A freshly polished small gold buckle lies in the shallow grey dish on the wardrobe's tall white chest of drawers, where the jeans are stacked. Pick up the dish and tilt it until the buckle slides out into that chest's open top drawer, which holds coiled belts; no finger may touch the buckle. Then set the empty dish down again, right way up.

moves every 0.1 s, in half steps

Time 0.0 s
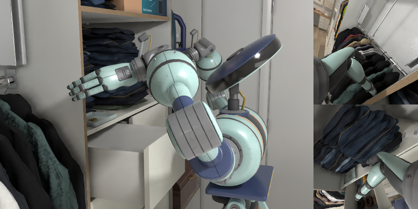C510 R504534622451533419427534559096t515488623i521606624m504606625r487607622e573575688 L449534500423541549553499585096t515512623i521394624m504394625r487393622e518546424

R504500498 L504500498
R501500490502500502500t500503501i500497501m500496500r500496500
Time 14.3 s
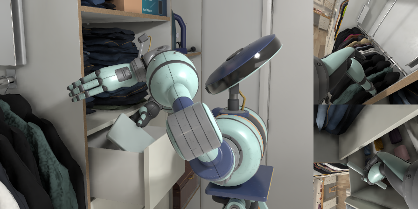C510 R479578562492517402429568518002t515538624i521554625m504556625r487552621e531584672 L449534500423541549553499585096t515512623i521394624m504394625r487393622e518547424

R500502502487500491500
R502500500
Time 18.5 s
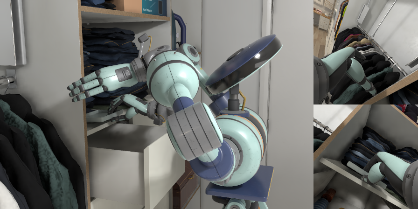C510 R457569562422557526446418518002t515537624i521554625m504556626r487553621e528522614 L449534500423541549553499585096t515512623i521394624m504394625r487393622e518547424

R496520500
R500518500e471528515
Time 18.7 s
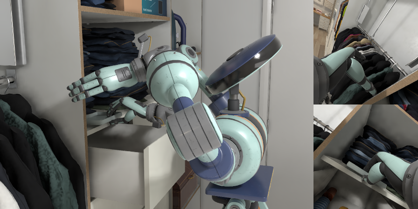C510 R456572562422557526446418518003t515537624i521553625m504556626r487553621e527523613 L449534500423541549553499585096t515512623i521394624m504394625r487393622e518547424

R504510500e474524517
hold
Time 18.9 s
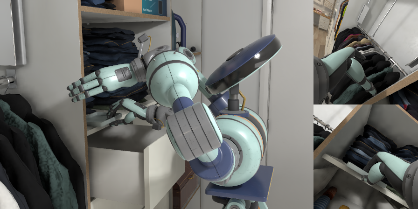C510 R456572563422557526446418518003t515537624i521553625m504556626r487553621e525525614 L449534500423541549553499585096t515512623i521394624m504394625r487393622e518547424

hold
R504500498
hold
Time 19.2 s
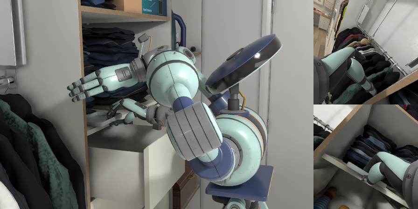C510 R456573563422556526446417518003t515537624i521553625m504556626r487553621e525524614 L449534500423541549553499585096t515512623i521394624m504394625r487393622e518547424

hold
R502500498
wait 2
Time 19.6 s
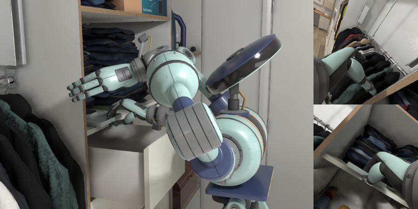C510 R456573562422556526446417518003t515537624i521553625m504556626r487553621e525525614 L449534500423541549553499585096t515512623i521394624m504394625r487393622e518547424

R502498498
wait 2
R504500498t501518493i499487494m500499500r501496498
